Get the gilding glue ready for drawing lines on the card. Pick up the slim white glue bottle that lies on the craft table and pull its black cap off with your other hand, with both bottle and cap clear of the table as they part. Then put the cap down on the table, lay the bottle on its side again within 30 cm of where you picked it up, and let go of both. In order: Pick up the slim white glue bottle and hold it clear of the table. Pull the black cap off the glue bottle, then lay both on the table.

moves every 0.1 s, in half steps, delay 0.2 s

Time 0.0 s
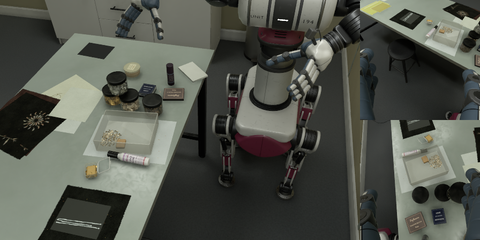C544 R457656521480573434407508537126t500425645i523574647m500574647r477574647e521583508 L564659458417551477473500596126t500576645i523426647m500426647r477426647e674580486

hold
Li500498499r500498499
Li500490495r500490495
Li500486493r500486493
Li500480489r500480489
Li500485491r500485491
Li500487491r500487491
Li500491493r500491493
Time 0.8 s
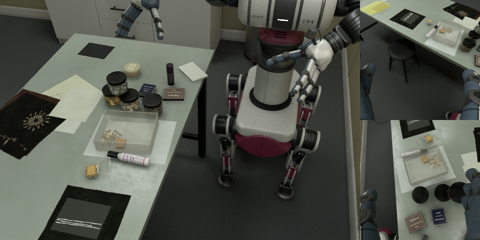C544 R457656521480573434407508537126t500425645i523574647m500574647r477574647e521583508 L564659458417551477473500596126t500576645i523406636m500426647r477406636e674580486

hold
hold
Re504486514
Re509468533
Re513456549
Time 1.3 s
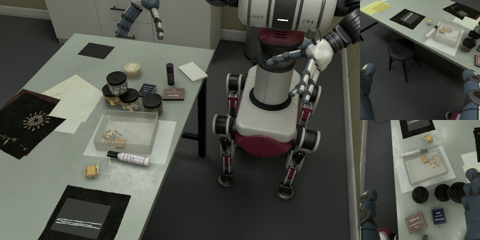C544 R456656520480573435407508537126t500425645i523574647m500574647r477574647e521582509 L564659458417551477473500596126t500576645i523398630m500426647r477398630e674580486

Re513454555
R500500498e511458555 Lt500497500m500504500
R498504488503492506500e512468543 L494502499t500488500m500512500
R498508472508482511500e510490515 L488506500m500512500
R496514452512470517500 L477512497502500500500t500490499m500511499
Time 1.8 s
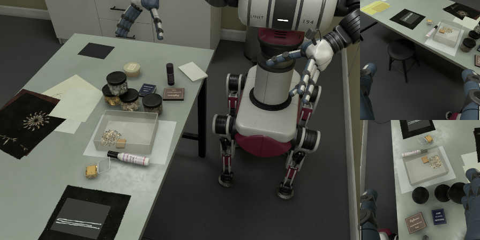C544 R456656520481573434407507535126t500425645i523574647m500574647r477574647e524571522 L564659458417551477473500596122t500571646i523398630m500431647r477398630e673580486

R495516436515460522500 L471516494t500492499m500511499
R494518428516456526500 L467518496504500501500t500493500m500512500
R494520428514454528500 L467516496t500494500m500513500
R494520428514454528500 L467514496502498502500t500494500m500513501
R494520428516454526500 L467516496t500492499m500512500
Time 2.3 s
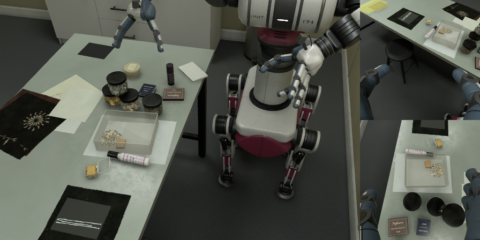C544 R455661504488578439401485500126t500425645i523574647m500574647r477574647e527577514 L557663457417552478473498596090t500558645i523398630m500450646r477398630e665581480

R494520426516454526500e511516480 L467516496502500502500t500491500m500512500
R496520424516456526500e504502497 L469516496504500501500t500491500m500512500
R496520422514456526500e498502498 L469516496t500491500m500505500
R494520422514454526500e500510488 L467516498502500500500t500490500m500505500
R493524418516454528500e492514487 L467516494502500500500t500491500
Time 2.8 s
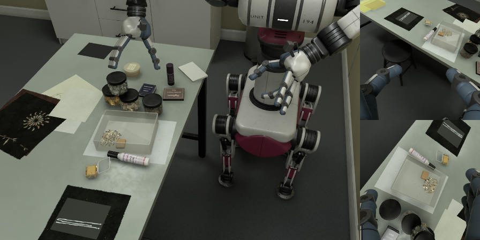C544 R454666484492584447416466458126t500425645i523574647m500574647r477574647e529581510 L548667456417552479473495596062t500547645i523398630m500467647r477398630e655583476

R494524414516454528500e492516485 L469516494504500501500t500489500m500502500
R494524414516456526500e494530473 L469514496t500498500m500505499
R494530412516456526500e497546460 L467516498t500485497i500501501m500524493r500501501
R494544410517458524500e487544463 L467516496502500500500t500495500i500499499m500499500r500499499
R494556410519462520500e473546465 L467516496t500497500m500498501
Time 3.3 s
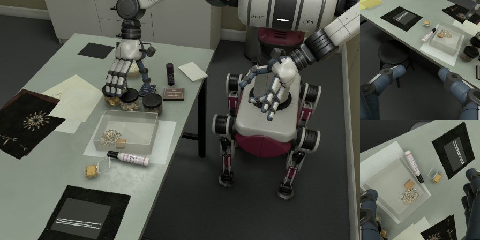C544 R452673462492590457451459423126t500425645i523574647m500574647r477574647e527588503 L540671455417552480473493596042t500536645i523399630m500476645r477399630e645586472

R493564418518472512500e471558462 L467514496502498502500t500501501m500488503
R493574430519482506500e472574455 L467518496504498501500i500498498r500498498
R494578444518492502500e472576459 L469516494
R498580454516498498500 L469516496502500500500m500498500
R496580456516500496500 L467514496502500502500
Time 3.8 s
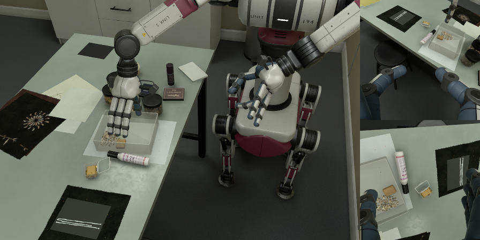C544 R450691442492596472474471408126t500425645i523574647m500574647r477574647e520604493 L531675454417552481472490595044t500533645i523399631m500471647r477399631e637590469

R494580458516500496500 L467516496
R497568464514500496500 L473514496502500502500
R499548476508500497500 L482510498502500500500
R498524488504500499500
hold
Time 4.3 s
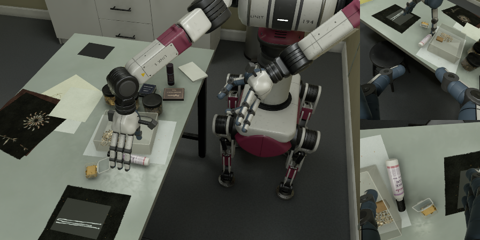C544 R450709433496599485473484405126t500425645i523574647m500574647r477574647e512624487 L524679453416552482472488595045t500533645i523399631m500470647r477399631e630594467

L500500500
R502500500
hold
hold
R500512500
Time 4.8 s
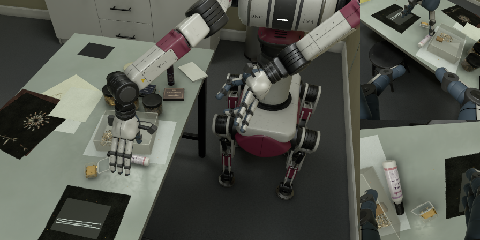C544 R450710433496599485473484405126t500425645i523574647m500574647r477574647e511625487 L523679453416552482472488595045t500533645i523399631m500470647r477399631e630594467

R498524500
R498540500
R498548500
R500550502
R500546502
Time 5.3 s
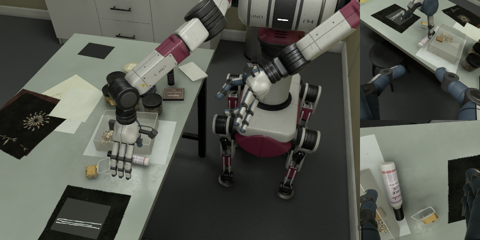C544 R449717433496599485473484405126t500425645i523574647m500574647r477574647e510630486 L523679453416552482472488595045t500533645i523399631m500470647r477399631e630594467

R500538500
R500530500
R500520500
R500514500
R500508500
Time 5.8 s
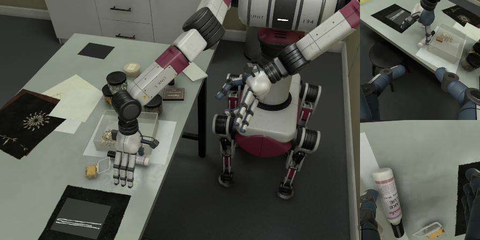C544 R449726433496599485473484405126t500425645i523574647m500574647r477574647e509635486 L523679453416552482472488595045t500533645i523399631m500470647r477399631e630594467

hold
R500500500
hold
hold
hold
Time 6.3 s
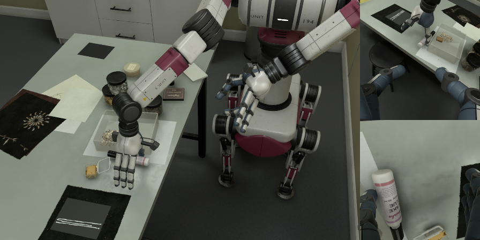C544 R449727433496599485473484405126t500425645i523574647m500574647r477574647e508636486 L523679453416552482472488595045t500533645i523399631m500470647r477399631e630594467

R498500500500504500500t500508500i500492500m500492500r500492500
R498502502t500512500i500488500m500488500r500488500
R498502502502506500500t500511500i500489500m500489500r500489500
R496502503502506500500t500509499i500490499m500490499r500490499
R496502503502506500500t500507499i500489499m500489499r500489499
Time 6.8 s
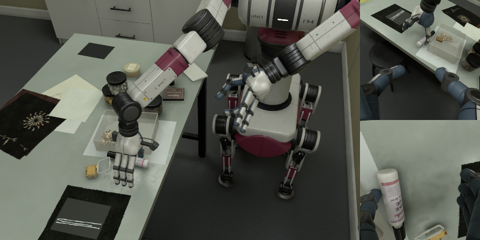C544 R449728433495599486470485406110t500435646i523562647m500562647r477562647e508636486 L523679453416552482472488595045t500533645i523399631m500470647r477399631e630594467

R497504504500506500500t500506500i500489500m500489500r500489500
R497502504500506500500t500507500i500488500m500488500r500488500
R496502503502504498500t500508500i500487500m500487500r500487500
R496502503502504498500t500509500i500488500m500488500r500488500
R496504503502506500500t500509500i500488500m500488500r500488500
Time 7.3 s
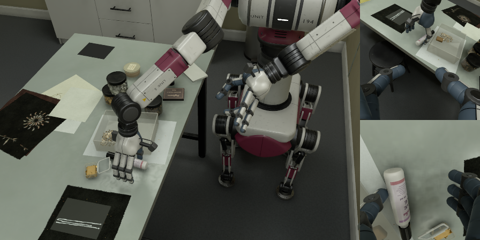C544 R448728434495599487466486407083t500444645i523545647m500545647r477545647e508637486 L523679453416552482472488595045t500533645i523399631m500470647r477399631e630594467

R498502502500506500500t500510500i500488500m500488500r500488500
R498502502500506500500t500510500i500488500m500488500r500488500
R496502503500506500500t500511500i500488500m500488500r500488500
R496502503502506500500t500510500i500488500m500488500r500488500
R496502503502506500500t500511500i500488500m500488500r500488500
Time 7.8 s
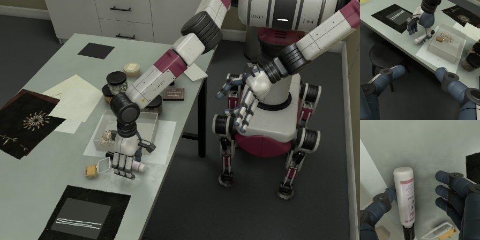C544 R447729435495599488461487409053t500457645i523528647m500528647r477528647e507638486 L523679453416552482472488595045t500533645i523399631m500470647r477399631e630594467

R497504504502504500500t500512500i500495500m500495500r500495500
R497504504502504500500t500513500i500495500m500495500r500495500
R496504503500506500500t500513500i500496500m500496500r500496500
R496502503500506500500t500514499
R496502503502506500500t500502498i500498499m500499499r500499499
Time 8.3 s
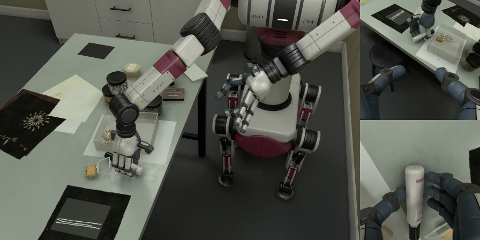C544 R446730435495599489456488411026t500473646i523517647m500516647r477516647e507639486 L523679453416552482472488595045t500533645i523399631m500470647r477399631e630594467

R496504503502506500500t500504498i500495498m500496499r500498499
R497504504502506500500t500507497i500492497m500494498r500495498
R499504504500506498500t500509497i500494498m500494498
R498504502500504498500t500510497i500493498m500494498r500494499
R498504502m500494498
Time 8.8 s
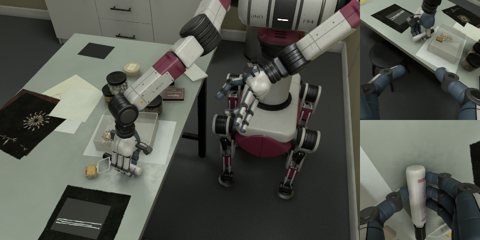C544 R446730436495599491451489413022t500475645i523515646m500515646r477515646e506640486 L523679454416552482472488595045t500533645i523399631m500470647r477399631e630594467

hold
hold
hold
R508498499 L496502497504498501500
R520488495 L489502491510498503500
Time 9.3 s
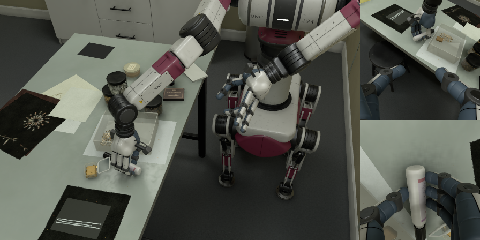C544 R446730436495599490451489414022t500476645i523515646m500515646r477514647e506640486 L523679454416552482472488595045t500533645i523399631m500470647r477399631e630594467

R537466491e534464495 L482502488517498504500
R549440489502498502500e548448496 L480500487521498503500
R548418494503484504500 L478502487521498505500
R539412503504468503500 L478504485521498505500
R528426510507456505500 L478504485523498505500
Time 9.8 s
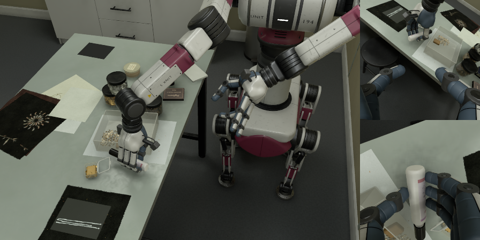C544 R455719435494599491455489411022t500475645i523515646m500515646r477514647e516630485 L519679451415552488471474592045t500533645i523399631m500470647r477399631e631601462

R522444517507448507500 L478502485523498505500
R519460522507444509500e524446513 L476504485523496505500
R517464522505444509500e511434519 L476504485523496505500
R515468522505444509500e507434523 L476502487521498505500
R515472524505444509500e513444522 L478502485521498505500
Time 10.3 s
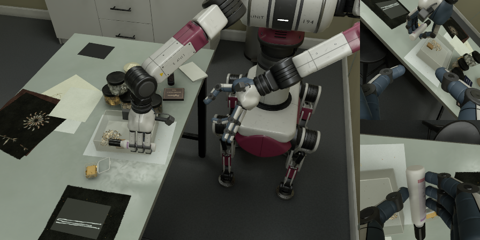C544 R461705439491599492499492400022t500475645i523515646m500515646r477514647e524615488 L513680447413550496470454584045t500533645i523399631m500470647r477399631e632612457

R517476524505444509500e507444525 L478504485523498505500
R517476522503444510500e501444526 L478506485523498505500
R515476522501444510500e504444530 L476504487521496505500
R516482526501444510500 L476504487521496505500
R515484524501446510500 L478502485523498505500
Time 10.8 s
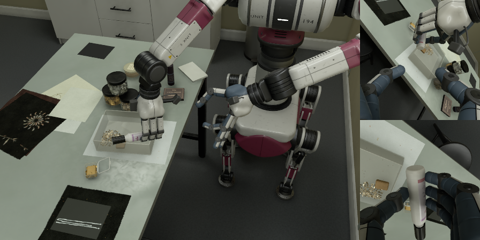C544 R465698445486598489549497413022t500475645i523515646m500515646r477514647e525600495 L507681444411546504471437572045t500533645i523399631m500470647r477399631e630623453

R515486524501446510500 L478504485523498505500
R516488526499444510500 L478504485521496505500
R516490526497444508500 L476504487521496505500
R514494526495444509500 L476504487523498505500
R514496526495444509500 L476506485523498505500
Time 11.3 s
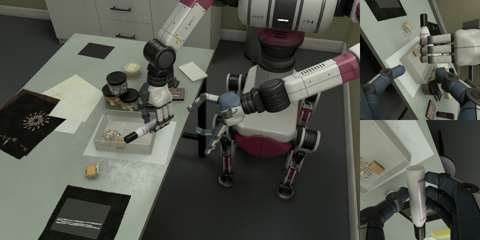C544 R469694451484597481585503447022t500475645i523515646m500515646r477514647e524588503 L500682440409541511472423557045t500533645i523399631m500470647r477399631e626633452

R516500526495444507500e450460545 L476504485521498505500
R516500526495444507500e447466543 L478502487521496505500
R516500526493444507500e442470546 L478504487523496505500
R515500524493446507500e436474549 L478504487523496505500
R513502520495456507500e443484542 L480504489517498504500
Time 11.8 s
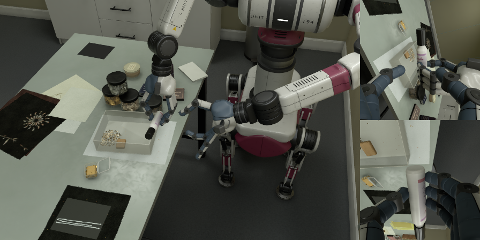C544 R473694458490594469599509495022t500475645i523515646m500515646r477514647e511578515 L494683436408535517474412539045t500533645i523399631m500470647r477399631e620642453

R508500513497466504500e460490530 L487502490512498502500
R505498507498482502500e480496515 L493500495
R503498504498494500500e495498505
Rr500494497
hold
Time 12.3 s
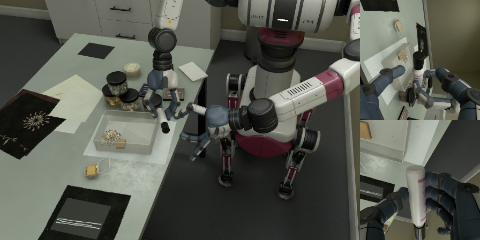C544 R475694461495593464597513519022t500475645i523515646m500515646r477514647e502575522 L491683435407531519475408530045t500533645i523399631m500470647r477399631e616645455

hold
Rt500519493i500488496m500489496r500490496 L492502501t500495500i500498498m500505500r500498498
Rt500532485i500481492m500482492r500483492 L482508502502500502500
Rt500538479i500478490m500479490r500479490 L469514506502502502500t500495500m500505500
L461514507502502502500t500495500i500498498m500505500r500498498
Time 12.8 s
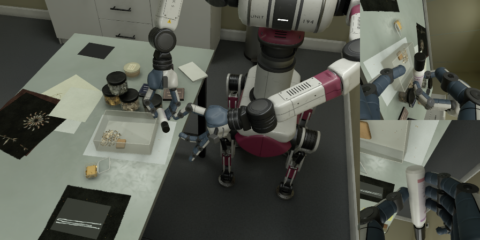C544 R475694461495593464597513519020t500476645i523514646m500514646r477513646e503575522 L489684435407531519476408530039t500530645i523399631m500473647r477399631e614646455

Ri500478490 L462512505t500495500m500505500
Rt500537480m500479490 L470510504502500500500t500495500m500505500
L480508503t500495500m500505500
L486506502t500495500m500505500
Lt500495500m500505500
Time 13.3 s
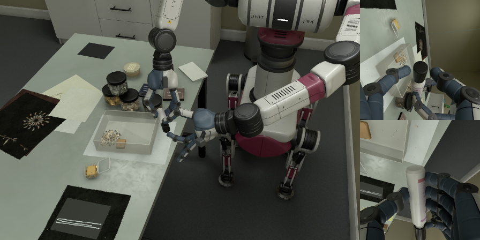C544 R475694461495593464597513519019t500477644i523514646m500514646r477513646e503575522 L481687436407530521476407528026t500523645i523400632m500480647r477400632e604650460

Lt500495500m500505500
Lt500499500m500505500
Lt500486494i500499499m500522490r500499499
Lt500472485i500502501m500540474r500502501
Lt500462475i500505504m500550457r500505504
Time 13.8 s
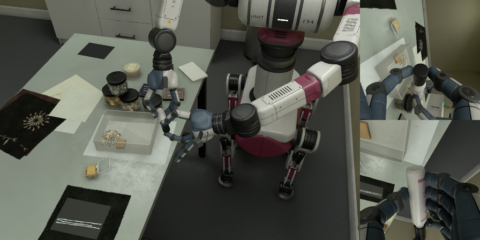C544 R475694461495593464597513519019t500477644i523514646m500514646r477513646e503575522 L480687436407530520476407528017t500520645i523400632m500485647r477400632e603651460

L500500500t500463476i500506504m500549459r500506504
Li500504503r500504503
Lt500465478i500503502m500550459r500503502
hold
hold
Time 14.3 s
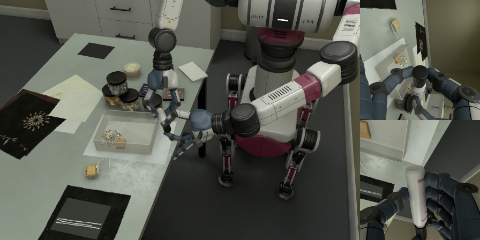C544 R475694461495593464597513520019t500477644i523514646m500514646r477514646e503575522 L480687436407530520476407529013t500517643i523411640m500486646r477411640e603651461

hold
R498500502 L502498498
R499502506 L503498496
R497502508 L503496492
R497504510 L504496485
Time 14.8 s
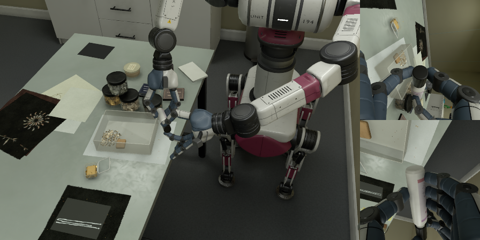C544 R475694461495593464597513520019t500477644i523514646m500514646r477514646e502575522 L480687437407530521476407529013t500517643i523414642m500486646r477414642e603651461

R496506515 L506494481
R496508517 L508494481
R496506519 L504492483
R496506519 L503492479
R496506519 L504492481
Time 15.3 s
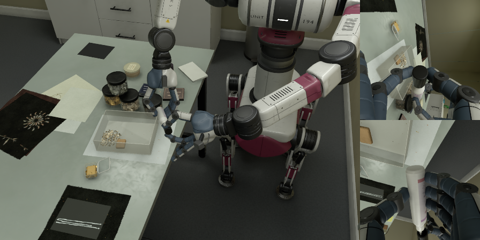C544 R474695465495593464597513519019t500477644i523514646m500514646r477513646e499575524 L481686433407530520476407528013t500516643i523414642m500486646r477414642e602651461

R498506514 L504496485
L501498494
hold
hold
hold
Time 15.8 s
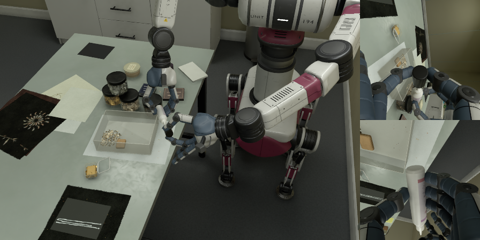C544 R474696468495593464597513519019t500477644i523514646m500514646r477513646e496575526 L482685430407530520476407528013t500516643i523414642m500486646r477414642e600651462

Rt500532485i500480491m500481492r500481492 Lt500469483i500498499m500546466r500498499
Rt500526489i500483493m500484493r500484493 Lt500474488m500540474e496490501
Rt500523491i500486494m500486494r500487494 Lt500478490m500535479e492480503
Rt500520493i500487495m500488495r500488495 Lt500480492m500532482e488474504
Rt500519494i500488495m500489496r500489496 Lt500481492m500530484e489474506
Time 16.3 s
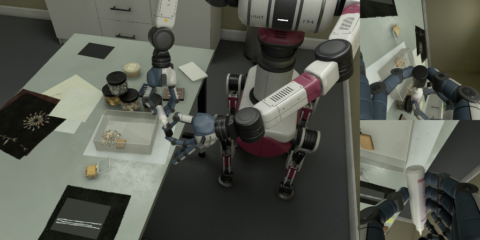C544 R474696468495593464597513519020t500476644i523514646m500514646r477513646e496575526 L482685430407530521476407528014t500517644i523412641m500486646r477412641e599649462

Rt500518494r500490496 Lt500482493m500528486e487476506
Rt500517495i500489496m500490497 Lt500483493m500526486e485478508
Rt500517495m500491497r500491497 Lt500483494m500525487e485480510
R498498500t500516495i500490497 L500500502498500500500t500484494e487480508
R484498500502510500500i500491497r500492497 L507504509490504499500m500524488
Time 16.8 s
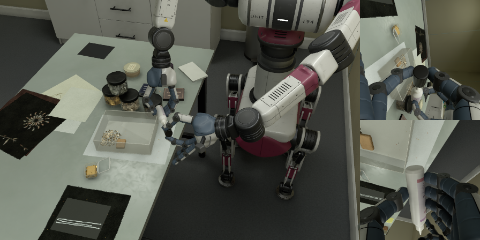C544 R474696468495593464597513519021t500475645i523514646m500513646r477513646e497575526 L482685430407530521476407528014t500518644i523412641m500486646r477412641e596643464

R466500501504522497500m500492497 L515508522478508499500t500484494
R445500499505538495500 L523510535464512501500
R431500499507548495500t500516495e536522453 L529512549454516500500m500523489
R427500496507554495500 L532514556449518499500
R433502495507554493500 L530516560449518499500
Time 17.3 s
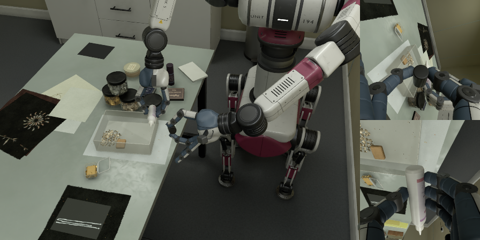C544 R463696468490595469599509495021t500475645i523514646m500513646r477513646e502577519 L486687437408535520480417552015t500518645i523412641m500486646r477412641e602634461

R448502487505554493500r500493497 L524520569450520501500
R461504481503554494500 L517526580450520501500
R472508475501554492500 L508532592450520501500
R482510474501554492500 L500536601451518498500
R490512471501554490500e523548461 L490538604456518500500
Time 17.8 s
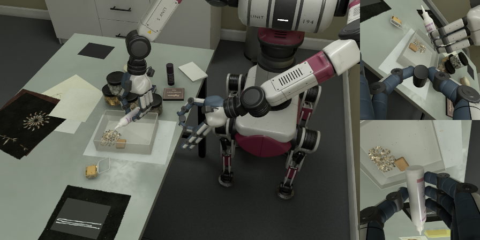C544 R450698464484597480586503449021t500475645i523514646m500513646r477513646e512589504 L492693456411543516492449586015t500518645i523412641m500486646r477412641e613632456

R495512466499554490500 L486538605460516499500
R501514466499554490500 L482540603464514501500
R507516463499552490500 L478540606466512501500
R509516462497552490500 L479542600468512500500
R511514460497554490500 L481544595470512500500
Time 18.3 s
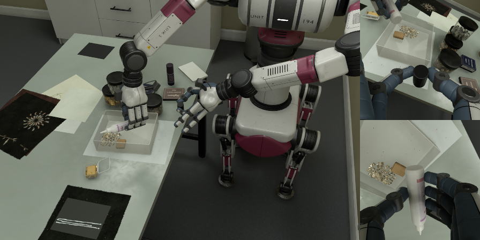C544 R450701456486598487552497415021t500475645i523514646m500513646r477513646e518602494 L488704483413548511504484599015t500518645i523412641m500486646r477412641e609643457

R515514460497554490500 L487552582478508501500
R517516459497554490500 L491560568486504500500
R515518460497554490500e496538484 L495568553492502499500
R515518460496554488500 L499568540
R515522460496554488500 L501558526
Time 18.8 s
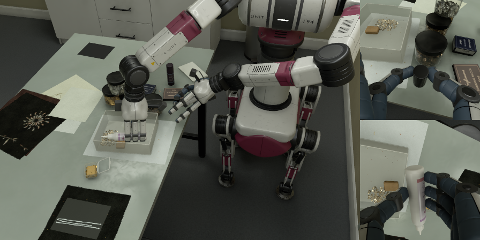C544 R453705445489599491506492401021t500475645i523514646m500513646r477513646e520614489 L485718503413549508510502599015t500518645i523412641m500486646r477412641e599657463

R514530458497552490500 L502544514
R511546460495550491500 L501528506
R505562465495546493500 L500516502
R501572476495534495500 L500506500
R496574484498520498500
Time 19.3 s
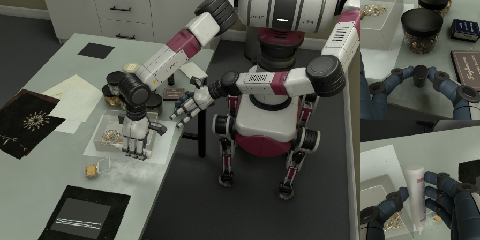C544 R456715435494600492460490409021t500475645i523514646m500513646r477513646e517627486 L485728507413549508510502599015t500518645i523412641m500486646r477412641e599667466

R495560491498512498500
R497546494
R500528498498502500500
R500514500
R500506500
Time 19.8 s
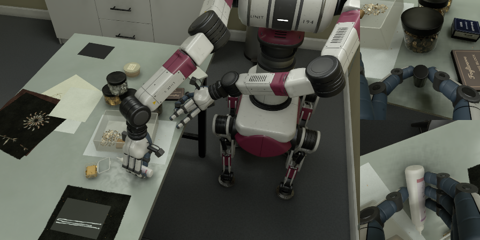C544 R456730433495599491450490414021t500475645i523514646m500513646r477513646e513638485 L485728507413549508510502599015t500518644i523412641m500486646r477412641e599667466

hold
R500504500
hold
hold
Rt500508498i500495498m500496498r500497499 Lt500492497m500512495
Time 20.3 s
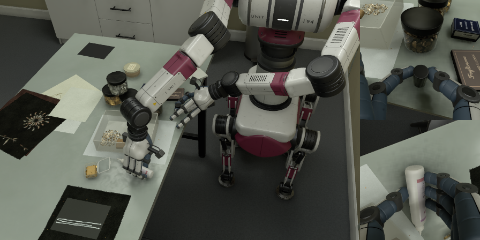C544 R456730433495599491450489414021t500475645i523514646m500513646r477513646e513638485 L485728507413549508510502599015t500518644i523412641m500486646r477412641e599667466

Rt500499500i500499500m500499500r500499500 L500502500t500501500m500501500
Rt500498500i500501500m500501500r500501500 Lt500502500m500499500
Rt500498500i500503500m500503500r500503500 Lt500503500m500498500
Rt500497500i500504500m500504500r500504500 Lt500504500m500497500
Rt500493500i500512500m500512500r500512500 Lt500508500i500496497m500491500r500496497
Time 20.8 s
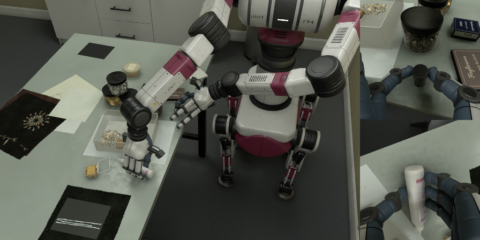C544 R456730433495599491450489414025t500472645i523515647m500515646r477515646e513638485 L485729507413549508510502599019t500520645i523412641m500483647r477412641e599667466

Rt500492499i500513500m500513500r500513500 Lt500512500i500493495m500487500r500493495
Rt500496499m500511500 Lt500509500i500493495m500489500r500493495
Rt500501500r500506500 Lt500506500i500492494r500492494
hold
Li500495496r500495496
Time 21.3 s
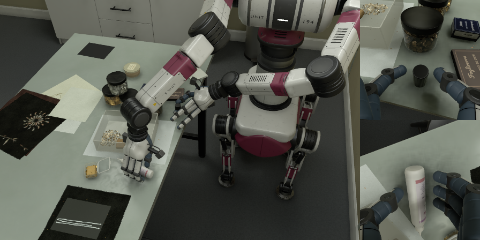C544 R456730433495599491450489414045t500466645i523529647m500529646r477528646e513638485 L485728507413549508510502599043t500531645i523404635m500470647r477404635e599667466

Li500496496r500496496
Re490490503 Li500496496r500496496
Re480480505 Le504510501
Re475476505 Li500497498r500497498
Re475478505
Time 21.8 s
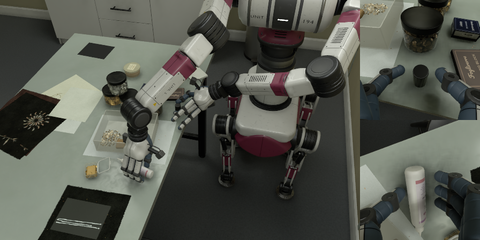C544 R456730433495599491450489414044t500468645i523529647m500530646r477529646e511636485 L485728507413549508511502599045t500532645i523401633m500469647r477401633e599667466

R500496500e479478507 Li500496496r500496496
R500484500e491480505 Li500498498r500498498
R500470502e502476502 L504496499
R500456502e508468503 L512492498
R503446504498500500500e515456504 L526482497
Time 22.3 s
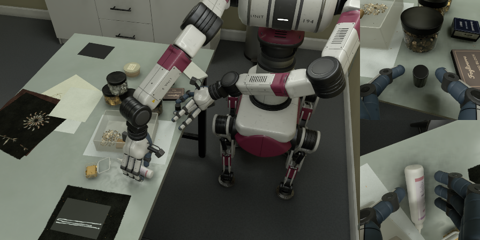C544 R456727433495599491450489414044t500469645i523529647m500530646r477529646e508630487 L486728507413549508510502599045t500532645i523398629m500469647r477398629e600668466

R505434507494500503500e523440509 L538468497
R510430515489500506500e532426514 L552456497
R513424520483500510500e541410523 L564444493
R514420528482500513500e539400533 L572434494
R516418530480500513500e530396544 L574428494
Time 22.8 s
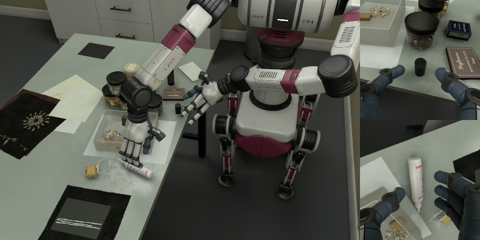C544 R457710435490598483451480415044t500469645i523529647m500530646r477529646e515613490 L497719506413549508510502599045t500532645i523398629m500469647r477398629e609661460

R516428528481500511500 L568432495
R513442524485500508500 L554446495
R508462517491500505500 L536466497
L516484498
R500498500
